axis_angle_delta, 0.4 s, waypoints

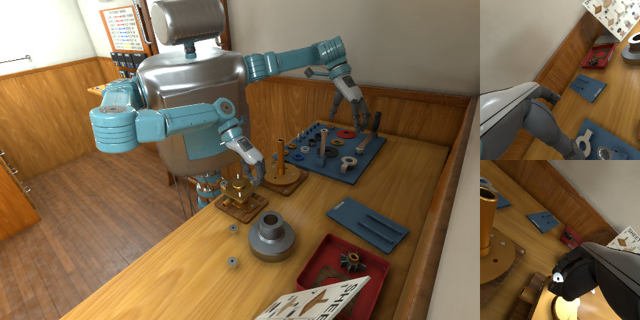R 413 35 940, -1 0 -100, 96 26 0, 15, tips 16 31 124, 23 61 126, 5 62 125. L 444 357 1052, 0 0 -100, -100 0 0, 96, tips 15 12 123, 24 -106 124, 6 -106 125. Base. Camera 959 -231 1397, -78 33 -54, 44 89 -9

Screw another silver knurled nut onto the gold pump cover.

right position: 0.2 -0.2 0.0; rotation: -0.01 0.00 -1.00 51.6; gripper: 0.0; thumb: 0.2 3.0 -1.2; index: -0.3 -1.6 -0.6; middle: 0.0 -1.5 -0.7
left position: 0.0 0.0 0.0; thumb: 0.0 0.0 0.0; index: 0.0 0.1 0.0; middle: 0.0 0.0 0.0
base: 0.0 0.0 0.0
